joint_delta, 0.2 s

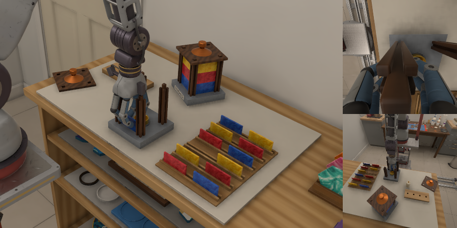R joints 2 35 131 0 14 -3, 611 -14 933, 0 0 -100, 100 1 0, 13, tips 18 -14 146, 18 14 146, -18 14 146, -18 -15 146. Torso joints 534. Camera -44 -733 1624, 62 54 -57, 68 -73 5

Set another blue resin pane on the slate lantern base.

R500500500500500500512t500494500i500506500m500506500r500494500
